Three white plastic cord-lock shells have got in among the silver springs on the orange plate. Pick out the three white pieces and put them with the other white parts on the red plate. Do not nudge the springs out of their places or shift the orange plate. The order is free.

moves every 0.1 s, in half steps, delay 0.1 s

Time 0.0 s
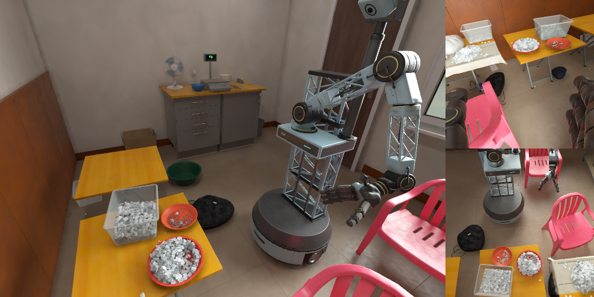C527 R628654422411544485491514599153t500408676i530590678m500590678r470590678e672516472

hold
R500500500i500503499r500503499
Ri500513494r500513494
Ri500520490r500520490
Ri500528483r500528483
Ri500522485r500522485
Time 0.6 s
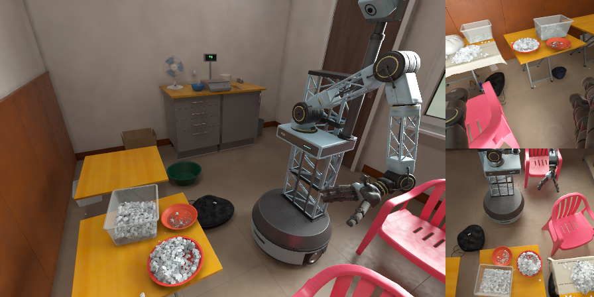C527 R628654422411544485491514599153t500408676i530605671m500590678r470605671e672516472

Ri500512491r500512491
Ri500506495r500506495
Ri500503497r500503497
hold
R489498505498502499500t500504500i500502498m500497500r500502498
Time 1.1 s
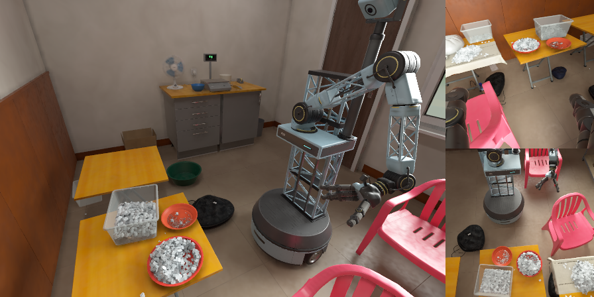C527 R628654422411544485491514599153t500407676i530622659m500590678r470622659e672516472

R472496511494504494500t500507500m500493500
R445492519490506488500t500510500m500490500
R425488527485510486500t500510500m500490500
R408488534482512482500t500510499m500490499
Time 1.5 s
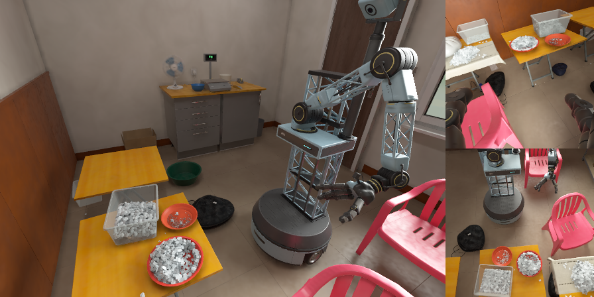C527 R623653424413546485493518598146t500414676i530622660m500583679r470622660e669513473

R398488537481514479500t500508499m500490499
R391486540480514477500t500507500m500489500
R389484540478514477500t500506500m500489500
R391484542478514477500t500507500m500489500
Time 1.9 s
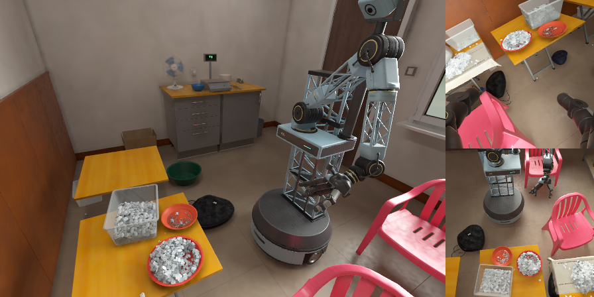C527 R600651432419557486507533594120t500425676i530622660m500568678r470622660e656503479

R393486541478514477500t500507500m500489500
R391486540480516477500t500508500m500489500
R391486540480514477500t500508500m500489500
R391486540478514477500t500509499m500488497
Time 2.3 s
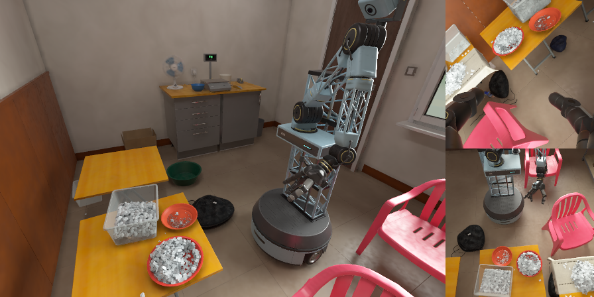C527 R578648440427567485523545586099t500433676i530622660m500555678r470622660e641494487

R391486542478514477500t500509499m500488492
R397488540479514479500t500509500m500488488
R401488539482512481500t500509500m500490485e439478542
R410488534482512482500t500510500m500490489e445482538
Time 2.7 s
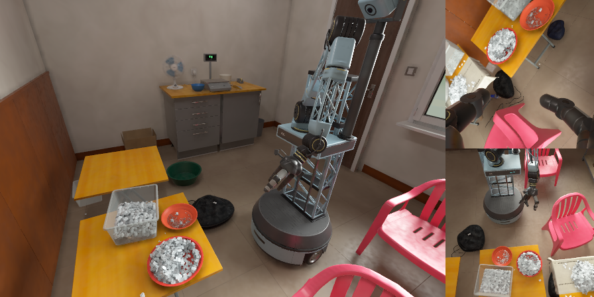C527 R559646447435574481537552578076t500442676i530622660m500540671r470622660e626488496

R421488528485510484500t500510496m500490494e443484538
R427490527485510486500t500511491m500490499e439486540
R432492525487508485500t500511486m500490500
R438492523488508487500t500511485m500495500
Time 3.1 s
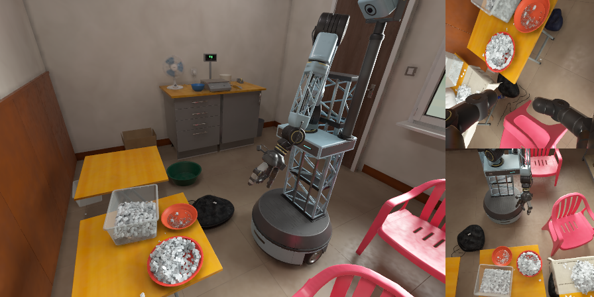C527 R541644454443579477550555567048t500456670i530622660m500527660r470622660e614484503

R444492521488506489500t500510490m500496500
R448494520488506489500t500508495
R447494518488506489500t500507499
R449494518490506488500t500506501
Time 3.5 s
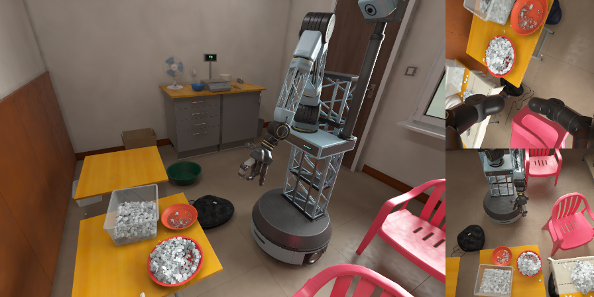C527 R530643459448581473557556560031t500468657i530622660m500522660r470622660e603483511

R451494517491506490500t500506501
R453494517491506490500t500506500
R451494517489506491500t500500499m500499500
R451494519489506491500t500502499i500501499m500494498r500501499
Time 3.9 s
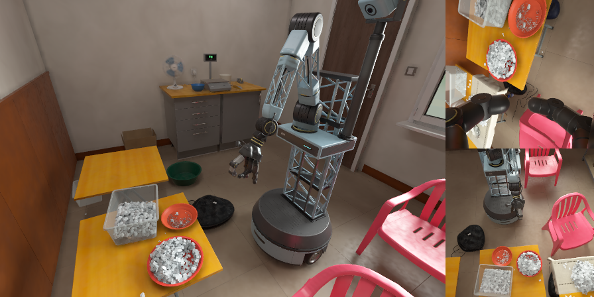C527 R520642462453583470564555553024t500474658i530622660m500521660r470622660e593483519

R453494518491506490500t500501500i500503497m500499500r500503497
R457494515491504490500t500502500i500502498m500498499r500502498
R470496511494502494500t500502501i500505496m500503501r500505496
Rt500502500
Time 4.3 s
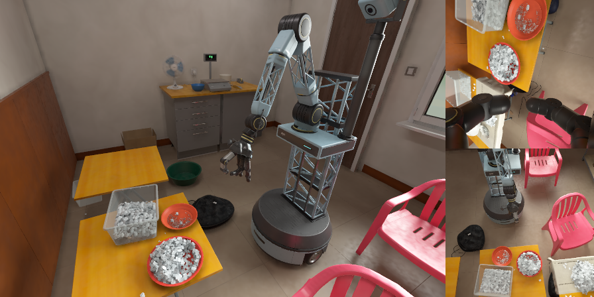C527 R511641466457584467569554547020t500475658i530621660m500519659r470621660e583483529

Ri500503497r500503497
hold
R498500501
hold
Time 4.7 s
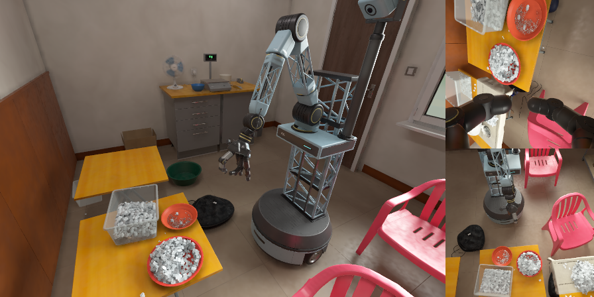C527 R510641466457584467570554547021t500477658i530624657m500521660r470624657e581484531

hold
R500506500e500506500
R500516500e500516500
R500528500e500530500
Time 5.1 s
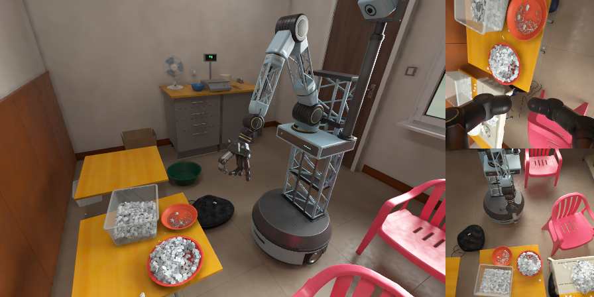C527 R510642466457584466570554547021t500477658i530624657m500521660r470624657e581484531

R500540500e500540500
R500550500e496548499
R500558500e491552497
R500552500e493548498
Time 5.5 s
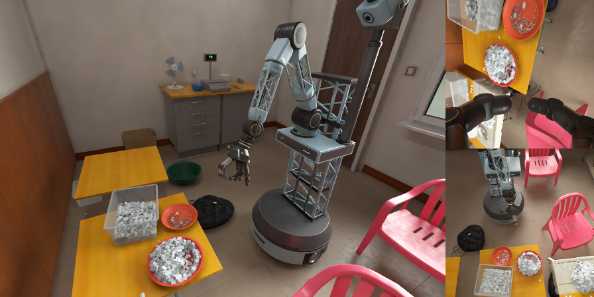C527 R510651466457584466570554547021t500477658i530625657m500521660r470625657e580492531

R500546500e498544501
R500542500e501544502
R500544500e501544502
R501544502e500544500
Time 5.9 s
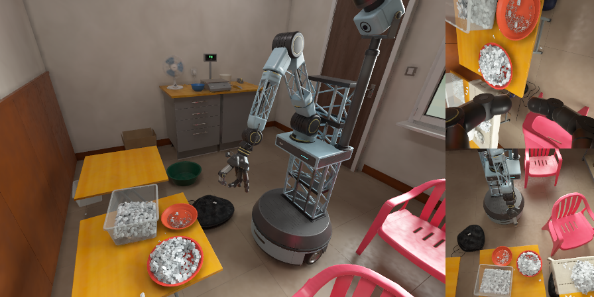C527 R510661466457584466569554547021t500477658i530624657m500521660r470625657e579501531

R501542502e502542499
R500542500e502542499
R500542500e502544501
R500544500e502544501
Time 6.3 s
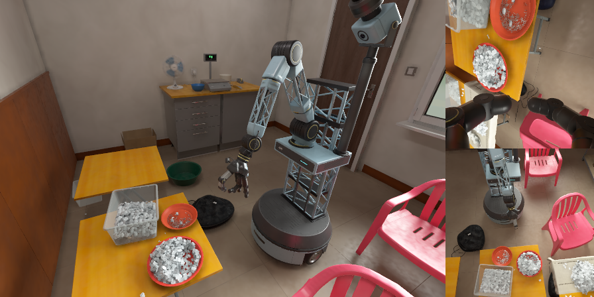C527 R510668466457584466569554547021t500477658i530624657m500521660r470625657e579510531

R500546500e500546500
R500546500e500546500
R500544500e502544499
R500538500e507540502
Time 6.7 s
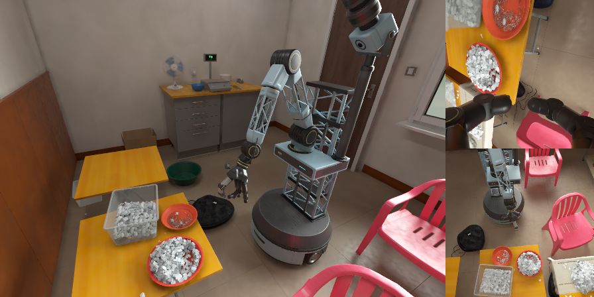C527 R510679466457584466570554547021t500477658i530625657m500521660r470625657e579519531

R500528500e511534503
R500514500e509520503
Re504506501
hold
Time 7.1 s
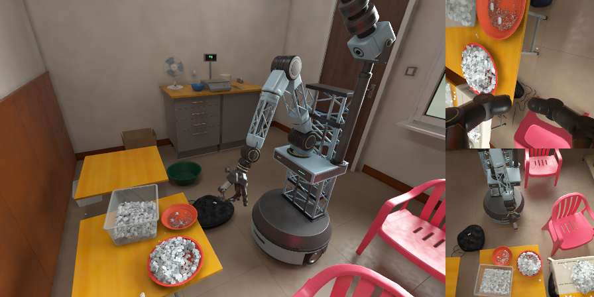C527 R510683466457584466569554547021t500477658i530624657m500521660r470625657e581526531

hold
hold
hold
R480506502503504495500
R459514502505506490500
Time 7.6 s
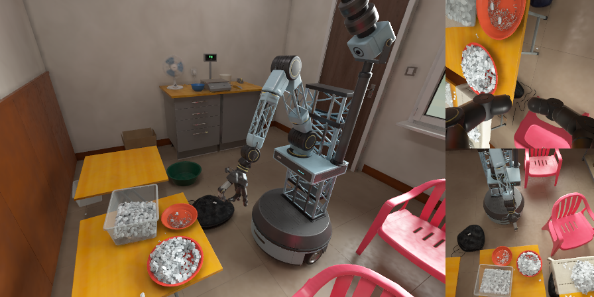C527 R510683466457584466569554547021t500477658i530624657m500521660r470625657e581526531

R440520502508508485500
R434520502510508484500
R425520500512508484500e494536418
R415524501513510481500e491550402
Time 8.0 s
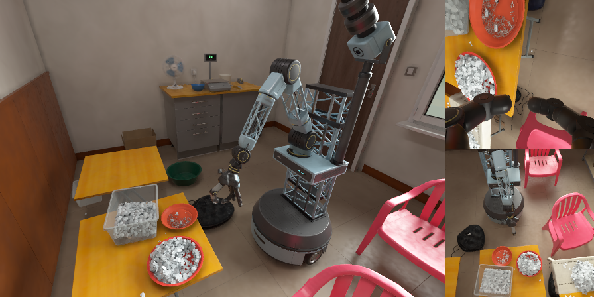C527 R499687466463589472576546546021t500477658i530625657m500521660r470625657e579530523

R404526502513512479500e484566392
R401528503514514479500e467580399
R398528502514514479500
R399530504516512478500
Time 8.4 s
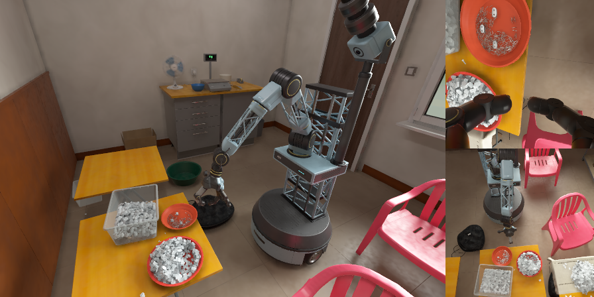C527 R481692467476595483585530543021t500477658i530625657m500521660r470625657e575542503

R399532504514512479500
R404536502514512479500
R410544500513512479500
R426562498509512483500
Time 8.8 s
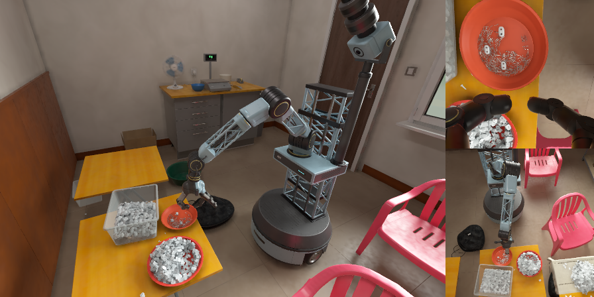C527 R462698468490599495592511537021t500477658i530625657m500521660r470625657e561563492

R443576497506512486500
R463572495503510489500
R475556495501506491500e469576487
R484538496501504496500e485556484
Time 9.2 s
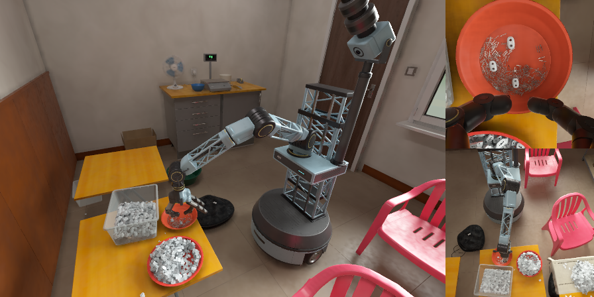C527 R450711467503600501595497530021t500477658i530625657m500521660r470625657e546586489

R489526497499502498500e493540485
R494514500e496518495
hold
hold
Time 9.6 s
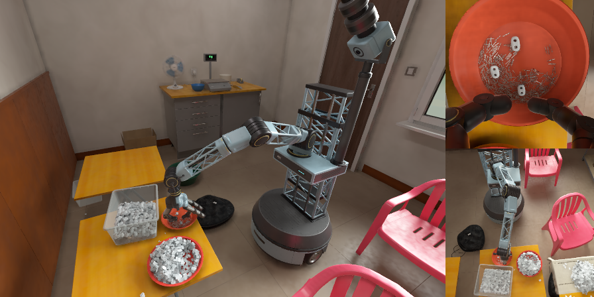C527 R447717467505600502596494528021t500477658i530625657m500521660r470625657e544595486

R500502500
R504518501t500504500m500496500
R509534501t500505500m500495500
R509538501t500505500m500495500
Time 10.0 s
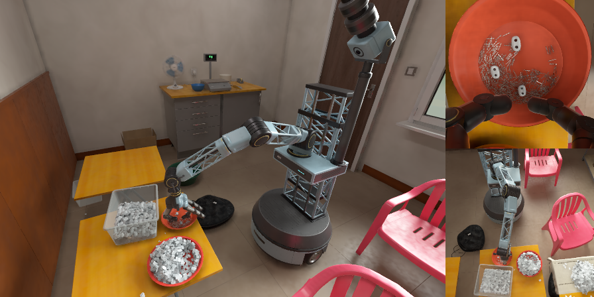C527 R447718467505600501596495529020t500477658i530625657m500520660r470625657e544595486

R502528501t500504500m500495500
R501514502t500503500m500495500
R499508502t500503500m500495500
R500502500t500504500m500500499
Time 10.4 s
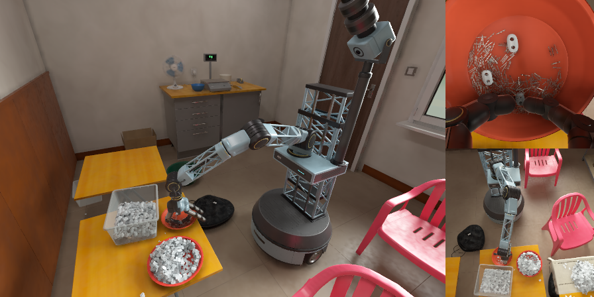C527 R448725467505600501596495529009t500482658i530625657m500514660r470625657e543598485

R499502498t500504500m500501500
Rt500500499i500499501m500497499r500499501
R501498502t500501498i500494505m500493497r500494505
R503488503i500493506r500493506
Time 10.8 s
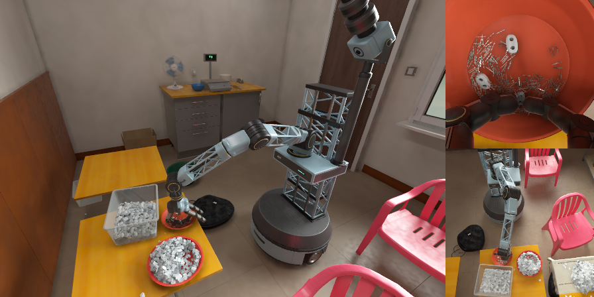C527 R448725467505600501596495529006t500485658i530624657m500514660r470624657e543598485

R503476503i500492506m500494497r500492506
R504460501i500492506r500492506
R506450500i500492506r500492506
R508442491i500492505m500495498r500492505
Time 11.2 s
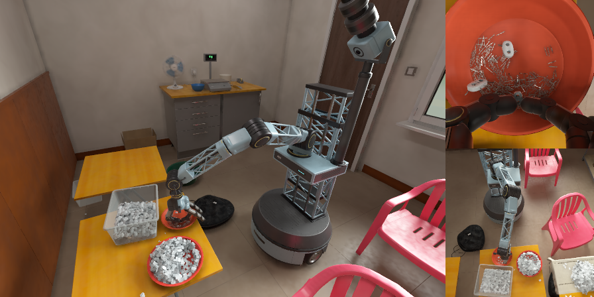C527 R449721467505600501596495529005t500484658i530616664m500511660r470616664e545595485

R509438481499498502500i500492505r500492505
R511434461497494505500t500503499i500492505r500492505e538466480
R517434445496492507500i500492504r500492504e546466473
R522462422495490510500e546480467
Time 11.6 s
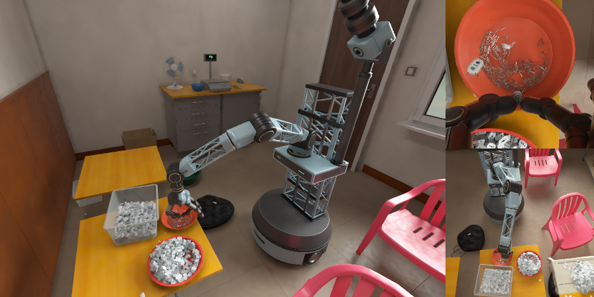C527 R450708464503600500595497530004t500484658i530606670m500511660r470606670e550587484

R524494409493490512500
R528514401491488513500
R530518401491488513500e530496476
R529518403491488513500e518490490
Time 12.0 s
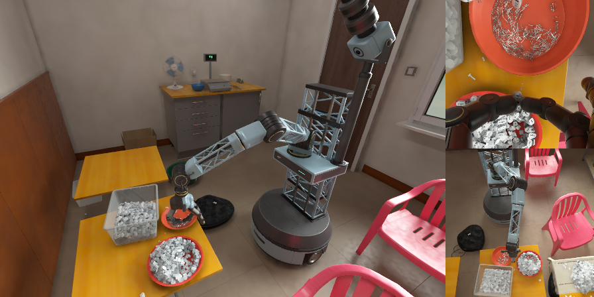C527 R455705446495600496593506537004t500484658i530600673m500511660r470600673e559585477

R528524406491490513500e509494495
R522530422492492509500e503506495
R516536443495496506500e499520490
R508536466e498524488
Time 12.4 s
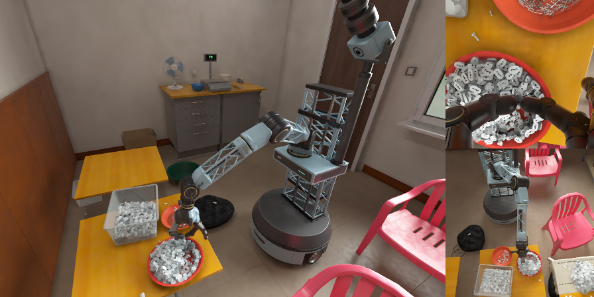C527 R460709427488599490589515543004t500484658i530600673m500511660r470600673e561585475

R508530477
R503516491
hold
hold
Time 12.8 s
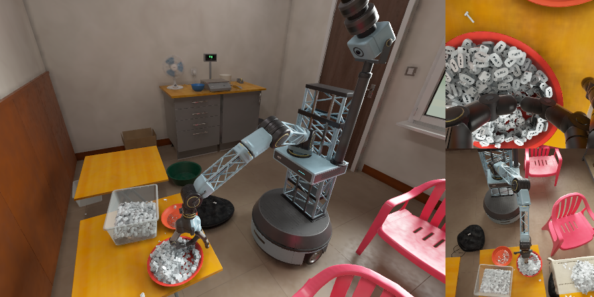C527 R462715422487599489589517543004t500484658i530600673m500511660r470600673e561589473

hold
hold
hold
hold
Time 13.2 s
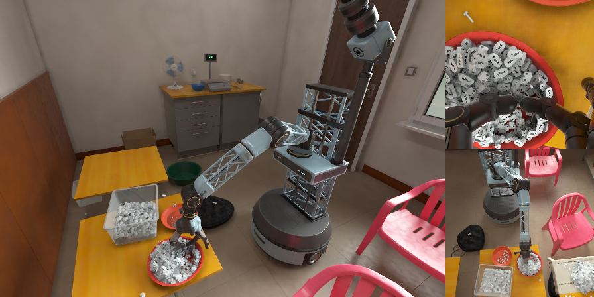C527 R462715422487599489589517543004t500484658i530600673m500511660r470600673e561589473

R498504501
R498508501t500499499i500506497m500500499r500506497
R500506500t500491501i500513493m500510500r500513493
R502498499t500486500i500521486m500517500r500521486
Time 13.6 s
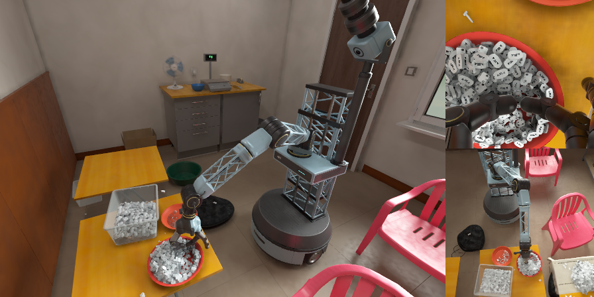C527 R462716422487599489589517543004t500484658i530600673m500511660r470600673e561590473

R500490500i500516489r500516489
R500484500i500512491m500510500r500512491
R501464502i500506495r500506495e500474513
R499440504498498501500t500498500
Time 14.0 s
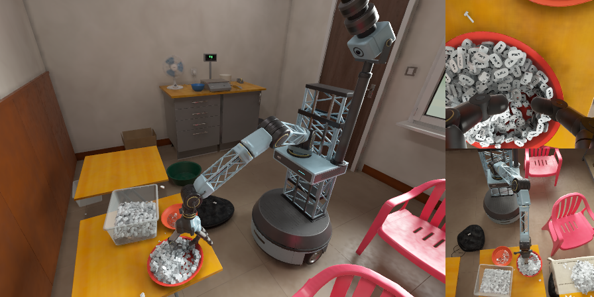C527 R462715422487598489589517543033t500471658i530622660m500527660r470622660e561589473

R493414517495500506500i500501499r500501499
R492404528494500508500
R487398540491500513500
R480402552488500516500
